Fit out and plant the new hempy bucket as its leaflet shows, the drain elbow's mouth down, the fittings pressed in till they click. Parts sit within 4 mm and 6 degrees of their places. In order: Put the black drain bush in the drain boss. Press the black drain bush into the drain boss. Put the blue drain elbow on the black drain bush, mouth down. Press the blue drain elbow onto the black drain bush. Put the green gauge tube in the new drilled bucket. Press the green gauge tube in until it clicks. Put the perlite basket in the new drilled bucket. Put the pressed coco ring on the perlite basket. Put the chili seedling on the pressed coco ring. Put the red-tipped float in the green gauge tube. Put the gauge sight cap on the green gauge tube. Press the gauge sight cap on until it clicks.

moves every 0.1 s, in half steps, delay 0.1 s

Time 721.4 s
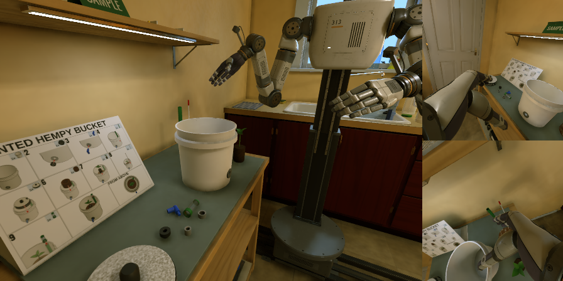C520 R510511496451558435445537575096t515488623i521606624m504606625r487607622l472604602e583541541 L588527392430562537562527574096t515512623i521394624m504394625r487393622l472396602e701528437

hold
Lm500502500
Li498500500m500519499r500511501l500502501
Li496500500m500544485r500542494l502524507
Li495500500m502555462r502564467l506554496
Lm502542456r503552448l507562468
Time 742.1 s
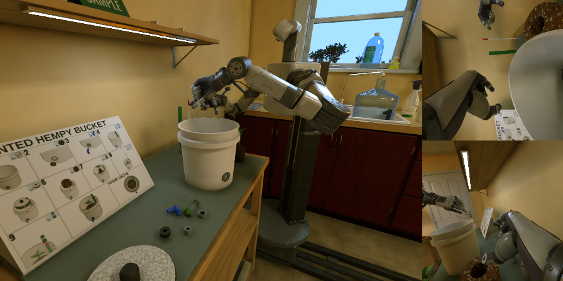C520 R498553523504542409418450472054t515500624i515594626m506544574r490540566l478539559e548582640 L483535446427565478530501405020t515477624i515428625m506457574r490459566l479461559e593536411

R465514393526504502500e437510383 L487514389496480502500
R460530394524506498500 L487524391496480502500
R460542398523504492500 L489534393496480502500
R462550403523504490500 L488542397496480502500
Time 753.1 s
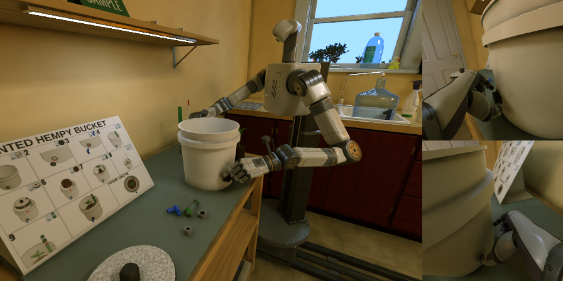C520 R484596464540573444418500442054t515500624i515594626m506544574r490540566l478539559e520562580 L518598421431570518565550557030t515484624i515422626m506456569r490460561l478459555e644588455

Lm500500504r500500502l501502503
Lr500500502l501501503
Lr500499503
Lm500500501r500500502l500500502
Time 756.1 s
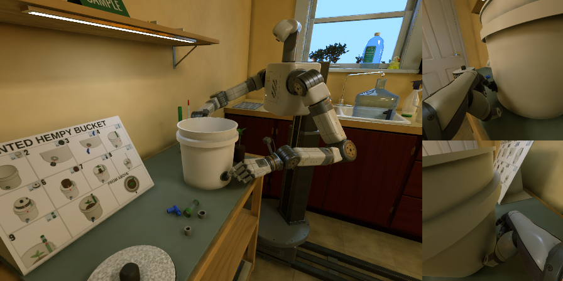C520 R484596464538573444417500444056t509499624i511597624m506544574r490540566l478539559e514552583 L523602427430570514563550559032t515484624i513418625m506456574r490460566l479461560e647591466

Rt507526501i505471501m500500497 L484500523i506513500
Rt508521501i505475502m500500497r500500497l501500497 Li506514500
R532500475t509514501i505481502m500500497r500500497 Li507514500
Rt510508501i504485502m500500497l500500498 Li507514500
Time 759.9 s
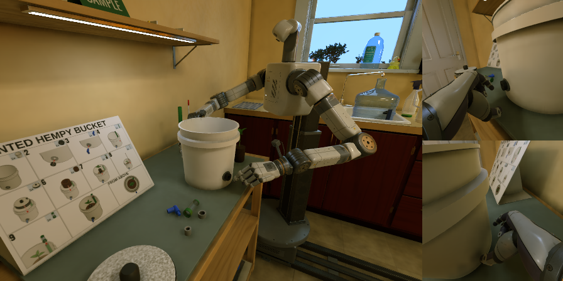C520 R482597466540572443418500443054t515500625i515594625m506544574r490540566l479539559e514553583 L529601419431570518566550557031t515484624i515422626m506456574r490460566l479461560e655578451

L498488450503500492500
L479482434503500486500
R500502500 L458476426505500482500
L436470429506502480500
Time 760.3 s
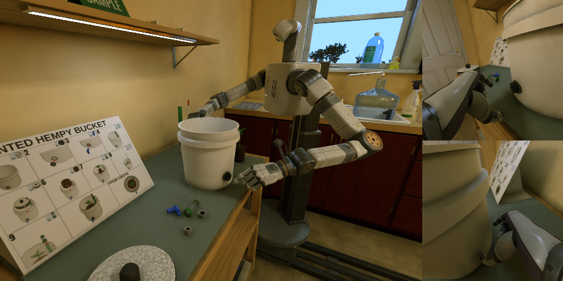C520 R482597466540572443418500443054t515500625i515594625m506544574r490540566l479539559e515553583 L527599409436575519569544558046t515495624i515412626m506456574r490460566l479461560e649573440

L419470437506504480500
L408470446504506480500
L403474454504506480500
L405480462501506482500e390452441
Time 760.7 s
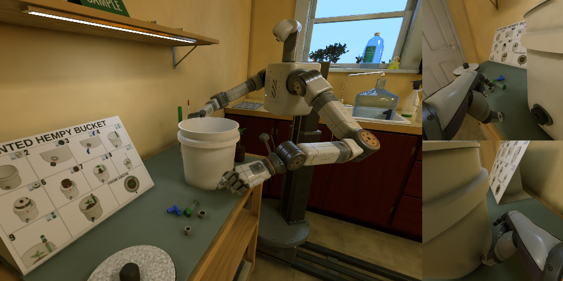C520 R482597466540572443418500443054t515500625i515594625m506544574r490540566l479539559e515553583 L510593396448582525576531557047t515496624i515412626m506456574r490460566l479461560e628566423

L408486466501506482500e389462459
L412492471501506482500e383482480
L410498475502506480500e365508507
L407506482502506480500e353514526
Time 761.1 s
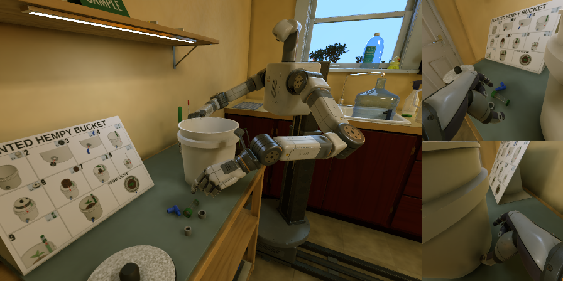C520 R482597466540572443418500443054t515500625i515594625m506544574r490540566l479539559e515553583 L494591390459587528582521554047t515496624i515412626m506456574r490460566l479461560e611561418

L406518490502506478500e351496530
L416528495500506478500
L436532499498504480500
L458530503497502484500
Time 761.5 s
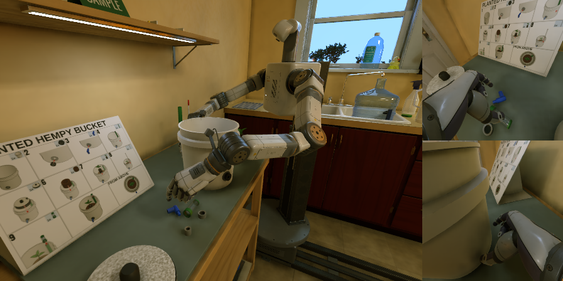C520 R482597466540572443418500443054t515500625i515594625m506544574r490540566l479539559e515553583 L475596387477592531587505550047t515496624i515412626m506456574r490460566l479461560e577558425

L478522502499500490500
L490512501
L496506500498498498500
hold
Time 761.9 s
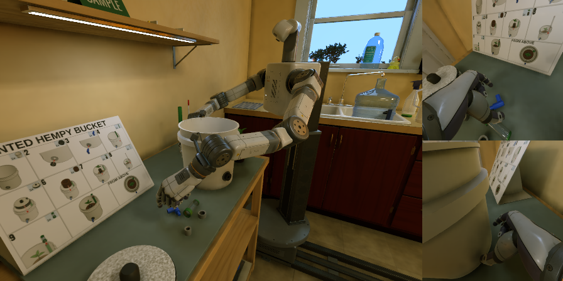C520 R482597466540572443418500443054t515500625i515594625m506544574r490540566l479539559e515553583 L471600388483594531587500549047t515496624i515412626m506456574r490460566l479461560e570556427

L500500500
hold
Lt500496500i500502500
L500504500t500495500i500503500
L500510502t500495500i500503500
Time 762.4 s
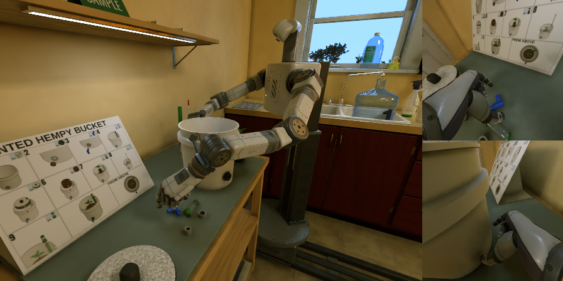C520 R482597466540572443418500443054t515500625i515594625m506544574r490540566l479539559e515553583 L471600388483594530587500550044t515494624i515413626m506456574r490460566l479461560e570556427

L500520504500502500500t500495500i500504500
L500528504t500496500
L498530504t500496500i500504500
L498528504t500497500i500504500
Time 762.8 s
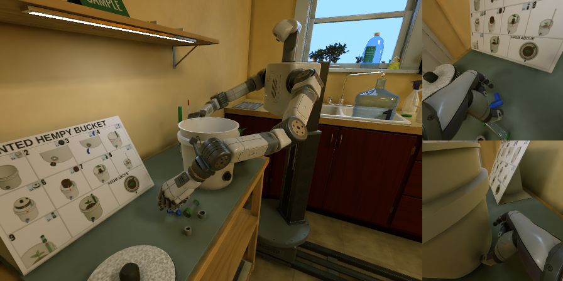C520 R482597466540572443418500443054t515500625i515594625m506544574r490540566l479539559e515553583 L471604388483594530587500549037t515488624i515417626m506456574r490460566l479461560e570558428

L498518504t500497500i500504500
L500510502t500497500i500505500
L500504500t501496500i500505500
Li500506500
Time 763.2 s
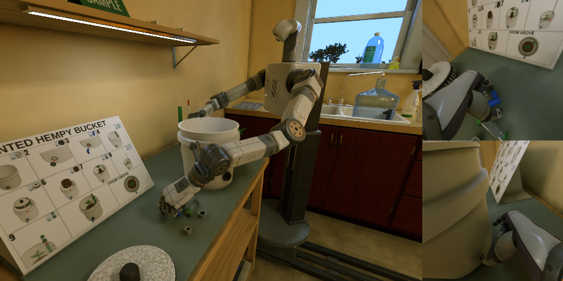C520 R482597466540572443418500443054t515500625i515594625m506544574r490540566l479539559e515553583 L470608389483594530587500549031t515485624i515422626m506456574r490460566l479461560e569558429

Lt500496500i500506500
Lt500496500i500506500
Lt500496500i500506500
Lt500496500i500507500
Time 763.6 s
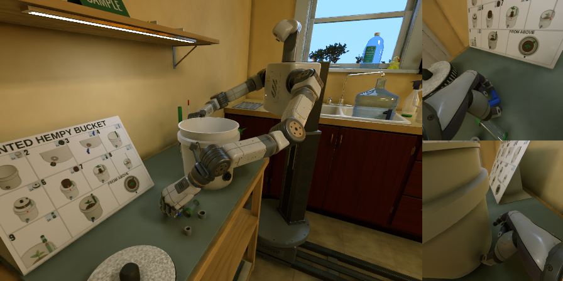C520 R482597466540572443418500443054t515500625i515594625m506544574r490540566l479539559e515553583 L470608389483594530587500549024t515481624i515429626m506456574r490460566l479461560e569558429

Lt500496500i500507500
Lt500496500i500504500
Lt500496499i500506498r500500499
Lt500490498i501511497m500500497r500500497l500500498
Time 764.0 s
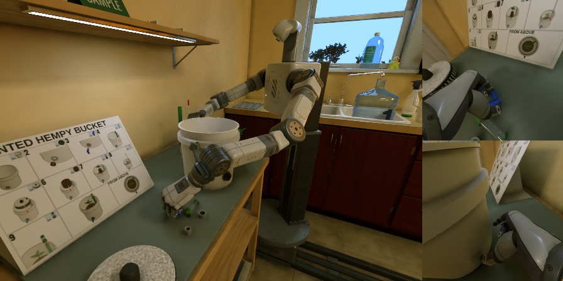C520 R482597466540572443418500443054t515500625i515594625m506544574r490540566l479539559e515553583 L470608389483594530587500549019t515479625i515433626m506456574r490460566l479461560e569558429

Lt501485497i502515495l501500497
Lm500500497r500500497
Lt501483497i502515496m500500497r500500497l501499497
Lt501483496i502514496m500500497r500500497
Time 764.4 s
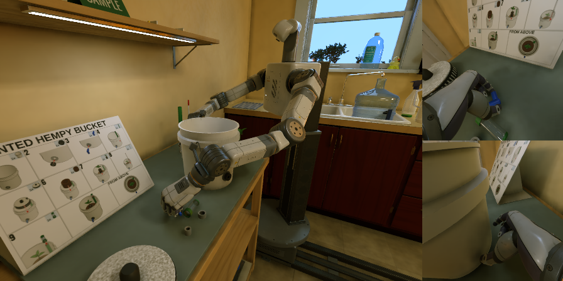C520 R482597466540572443418500443054t515500625i515594625m506544574r490540566l479539559e515553583 L470608389483594530587500549017t515478624i515436625m507456571r490460563l479461557e569558429

Lm500500497r500500497l501500498
L500498500t501484496m500500497r500500497l500500498
L500492500
L500480500m500500497r500499497l500500498
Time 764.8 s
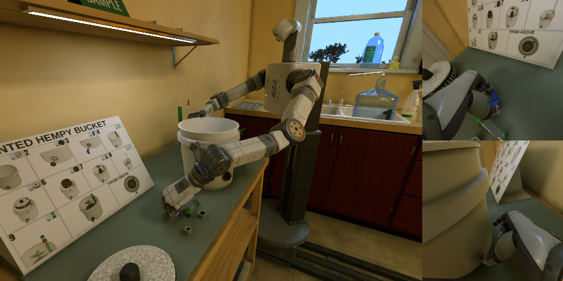C520 R482597466540572443418500443054t515500625i515594625m506544574r490540566l479539559e515553583 L470607389483594530587500549017t515477624i515435625m507456567r490460559l479460554e569558429

L502462502500504500500
L508446503500512502500t501485497m500500497l500499498
L518440505500520500500
L531442509500528500500m500499498r500499499
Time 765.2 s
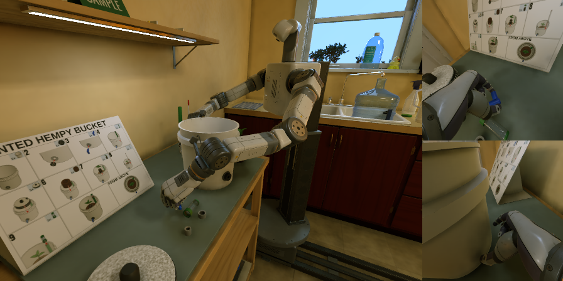C520 R482597466540572443418500443054t515500625i515594625m506544574r490540566l479539559e515553583 L472599389485594531590500544017t515478624i515435625m507456564r490459557l479460552e571556426

L543448512500536500500
L557462515500540500500
L563476517500540500500t501484496r499498499l500499500
L569490518502542500500
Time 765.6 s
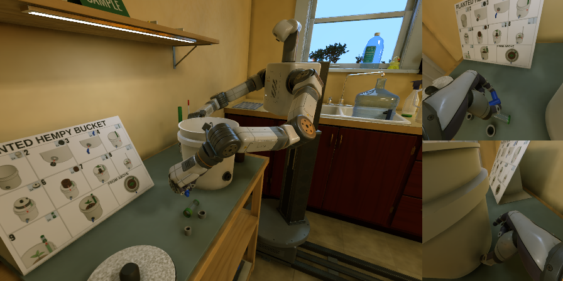C520 R482597466540572443418500443054t515500625i515594625m506544574r490540566l479539559e515553583 L481590392493594533598500521018t515478624i515436625m507455563r490459556l478459551e578555422

L569504518502542500500
L565520517502540500500
L559536515502540500500
L547544512502536498500
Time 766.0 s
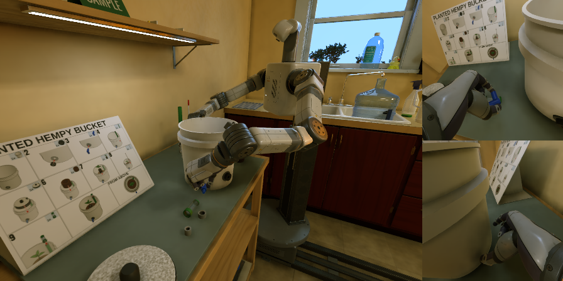C520 R482597466540572443418500443054t515500625i515594625m506544574r490540566l479539559e515553583 L495591396502594534600501492017t515477624i515435625m507455563r490457556l478458551e585557420

L533550509500530498500
L519548508500522500500
L508544505500512500500
L504538502
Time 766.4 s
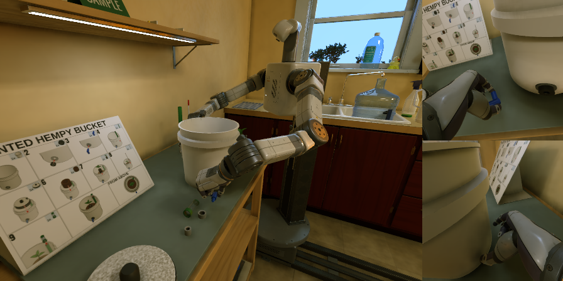C520 R482597466540572443418500443054t515500625i515594625m506544574r490540566l479539559e515553583 L502601397509594533596501473017t515477624i515435625m507455563r490457556l478458551e584558422

L500530500
L500524500
L500516500500502500500
L500510500
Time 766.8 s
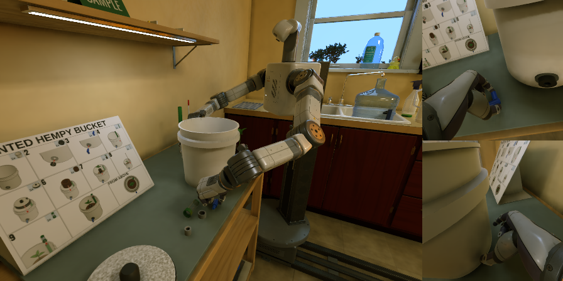C520 R482597466540572443418500443054t515500625i515594625m506544574r490540566l479539559e515553583 L502607397509594533596500472017t515477624i515435625m507455563r490457556l478458551e583559423

hold
hold
hold
Lt501491498i502509498
L500500500500498500500t500498500i500502500
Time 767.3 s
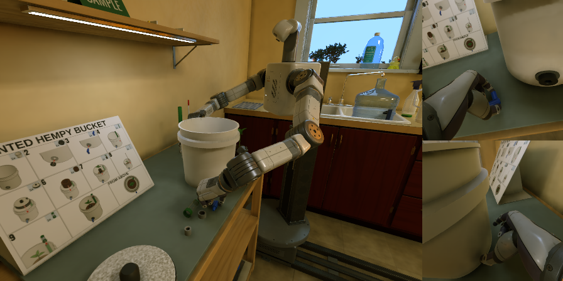C520 R482597466540572443418500443054t515500625i515594625m506544574r490540566l479539559e515553583 L502608397509594533596500471017t515478624i515435625m507455563r490457556l478458551e582559423

Lt500502500i500498500
Lt500504500i500496500
L500498498t500507500i500490500m500500502r500501501l500501501
L500494500498500498500t500511500i500484499m500501505r500501502l500500503
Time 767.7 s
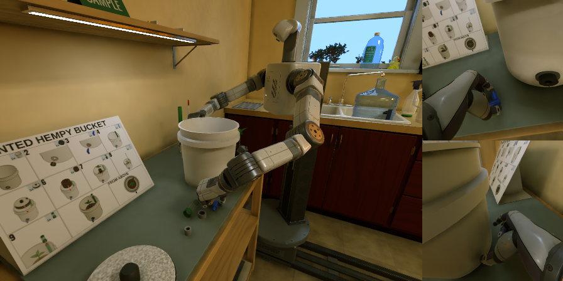C520 R482597466540572443418500443054t515500625i515594625m506544574r490540566l479539559e515553583 L502608397509594533596500472022t515481624i515432626m507455563r490457556l478458551e582559423

L500484500t500505500i500489500m500502507r500502506l501502505
L500474500500500500500i500495500m499501508r500501504l501501503
L500466500t500498500r501503504l501502505
L500464500m500500504r500502503
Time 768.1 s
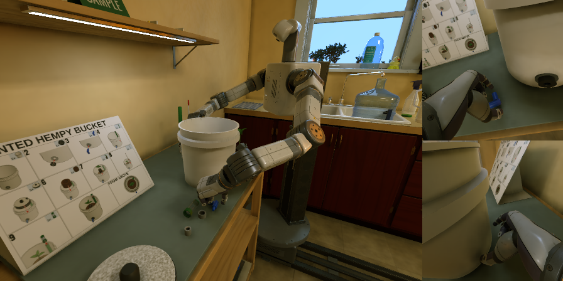C520 R482597466540572443418500443054t515500625i515594625m506544574r490540566l479539559e515553583 L502604397510594533596500472034t515487624i515419626m506457571r490459561l478460556e583558422

L500474500m500500502r500501503
L500484500l500500502
Lr500500502
Lr500499502
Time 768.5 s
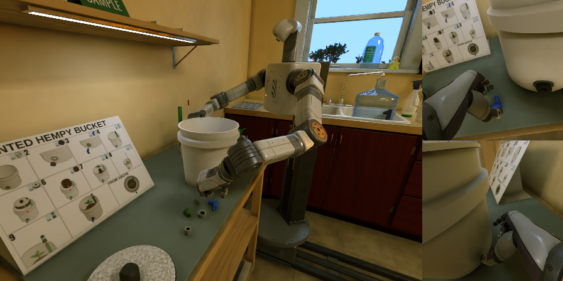C520 R482597466540572443418500443054t515500625i515594625m506544574r490540566l479539559e515553583 L502599397510594533596500472033t515486624i515420626m506457574r490461564l478461559e584557421

hold
hold
L502500500496500502500i500501500
L504500498488500503500
L506498497475500506500e547504488
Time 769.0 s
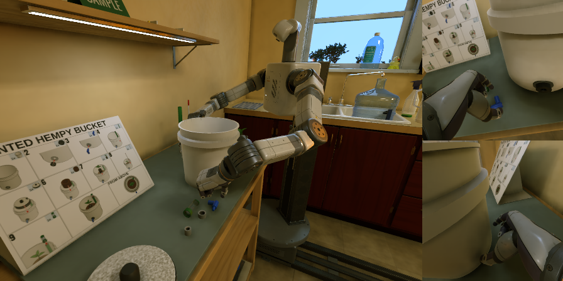C520 R482597466540572443418500443054t515500625i515594625m506544574r490540566l479539559e515553583 L502599397509595531596500472033t515486624i515420626m506457574r490460566l478461560e586558421

L508498499465500509500
L510500501455500514500
L510502503449500516500
L510502505446498518500
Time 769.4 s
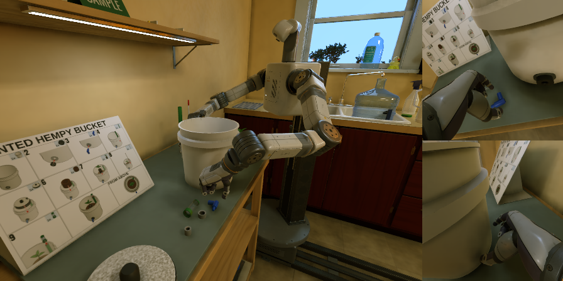C520 R482597466540572443418500443054t515500625i515594625m506544574r490540566l479539559e515553583 L504600396502600504596500473033t515486624i515421626m506457574r490460566l478461560e601559418

L507504507447496516500
L503504506453496514500
L502504506461496511500
L502502504473496506500
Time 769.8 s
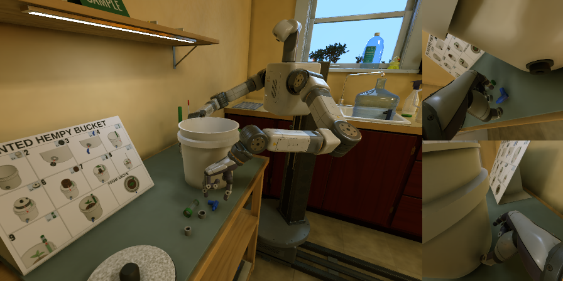C520 R482597466540572443418500443054t515500625i515594625m506544574r490540566l479539559e515553583 L505600396492595469597500475033t515486624i515421626m506457574r490460566l478461560e612558417

L500502502484496503500
hold
hold
L500500500
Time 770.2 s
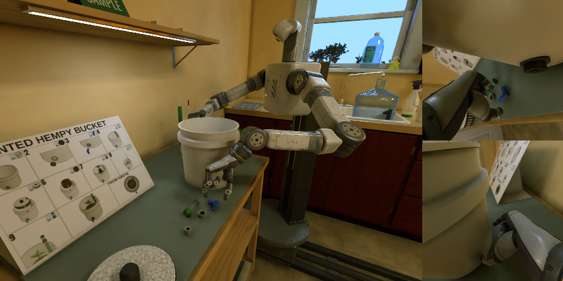C520 R482597466540572443418500443054t515500625i515594625m506544574r490540566l479539559e515553583 L505600396491591459597500477033t515486624i515421626m506457574r490460566l478461560e613559417

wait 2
L500506500t500495500i500505500
L500512498
L500522496i500506500
L498528494t500496500i500506500
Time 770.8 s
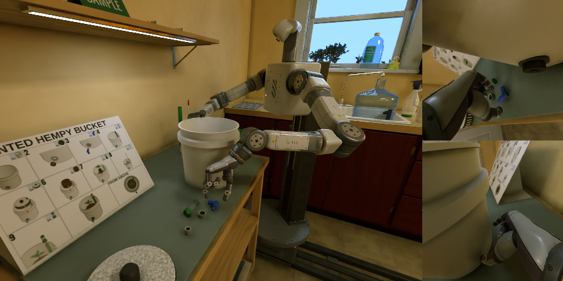C520 R482597466540572443418500443054t515500625i515594625m506544574r490540566l479539559e515553583 L505601396491591460597500477028t515483625i515424626m506457574r490460566l478461560e613559417

L498530494t500496500i500507500
L498526496t500496500i500507500
L500518498t500495500i500507500
L500512498t500495500i500507500
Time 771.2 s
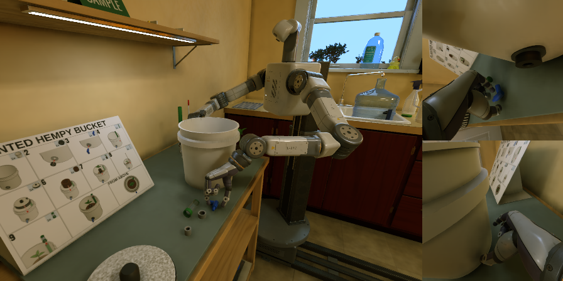C520 R482597466540572443418500443054t515500625i515594625m506544574r490540566l479539559e515553583 L504607395491591460597500477019t515478625i515432626m506457574r490460566l478461560e612562419

Lt500495500i500507500
Lt500495500i501507500
Lt500495500i501508500
Lt500495500i501509499
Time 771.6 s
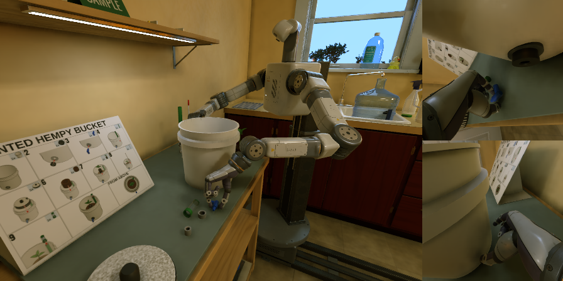C520 R482597466540572443418500443054t515500625i515594625m506544574r490540566l479539559e515553583 L504608394490591459597500477010t515472625i515439626m506457574r490460566l478461560e612562419

Lt500495500i501509499
Lt500498499i501505498
Lt501492498i502510497m500500499r500500499l501500499
Lt501487496i502514494m500500497r500500497l501500497
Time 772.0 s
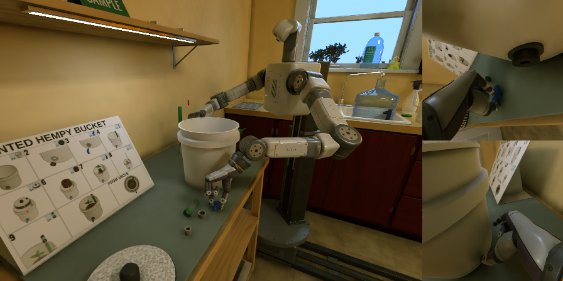C520 R482597466540572443418500443054t515500625i515594625m506544574r490540566l479539559e515553583 L504608394490591459597500477006t515470625i516443627m506457574r490460566l478461560e612562419

Lt502481494i502514494
Lm500500497r500500497
Lt502483495m500500497r500500497l501500497
Lt502485495m500500497
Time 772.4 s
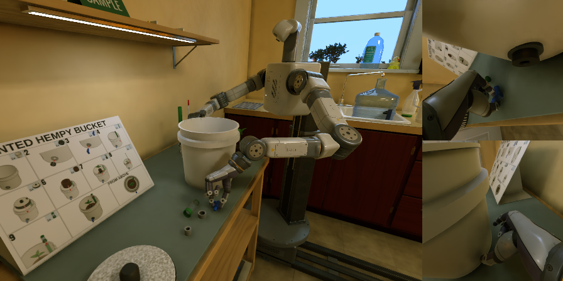C520 R482597466540572443418500443054t515500625i515594625m506544574r490540566l479539559e515553583 L504608394490591459597500477004t515470624i516445626m506456570r490460562l479461557e612562419

Lt502485496m500500497r500500497
Lm500500497r500499497l500500498
hold
L500498500m500500497r500499498l500499498
R502500498 L500492500
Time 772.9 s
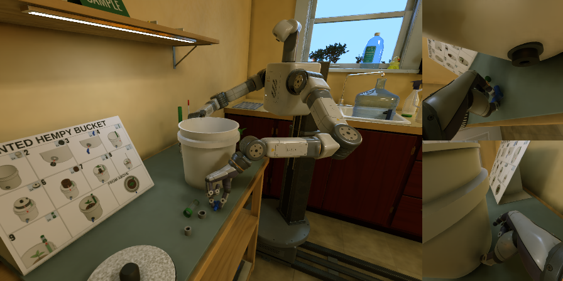C520 R482597466540572443418500443054t515500625i515594625m506544574r490540566l479539559e515553583 L504608394490591459597500477005t515470624i516445626m506456566r490459558l479461553e612562419

L500480500498504502500t502487496i502512495m500500497r500499498l500499498
R506498498 L502464500494508502500t502491498i502508497m500499498
R508498497 L506454500488516503500t501492498i501507498m500499499r499498499l500499499
R508498497 L514452499480526504500t501492498m500499501r499499500l500499500
